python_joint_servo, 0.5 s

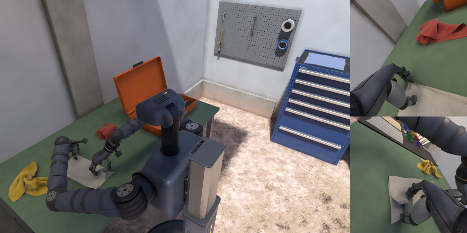R joints 82 25 -90 112 62 -56 33, 458 62 828, 2 3 -100, 51 86 3, 50, tips 15 14 125, 24 79 126, 6 80 125, -10 40 66, -21 39 59. L joints 71 24 -66 72 67 -60 2, 678 62 830, 3 -3 -100, -76 65 -4, 44, tips 15 -17 124, 24 -76 125, 7 -76 125, -10 -40 66, -21 -39 60. Torso joints 567. Base. Camera -342 559 1803, 45 -68 -58, -83 -55 1
right.servo_j([1.432, 0.442, -1.571, 1.947, 1.077, -0.971, 0.583])
right.gripper.move(0.050)
right.move_thumb(0.015, 0.014, 0.125)
right.move_index(0.024, 0.079, 0.126)
right.move_middle(0.006, 0.080, 0.125)
right.move_ring(-0.010, 0.040, 0.066)
right.move_little(-0.021, 0.039, 0.059)
left.servo_j([1.242, 0.416, -1.147, 1.259, 1.169, -1.054, 0.041])
left.gripper.move(0.044)
left.move_thumb(0.015, -0.017, 0.124)
left.move_index(0.024, -0.076, 0.125)
left.move_middle(0.007, -0.076, 0.125)
left.move_ring(-0.010, -0.040, 0.066)
left.move_little(-0.021, -0.039, 0.060)
torso.move(0.567)
base.move(0.000, 0.000, 0.000)

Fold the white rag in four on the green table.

right.servo_j([1.461, 0.442, -1.575, 1.950, 1.103, -0.970, 0.587])
right.move_ring(-0.010, 0.041, 0.066)
left.servo_j([1.266, 0.418, -1.140, 1.270, 1.176, -1.081, 0.053])
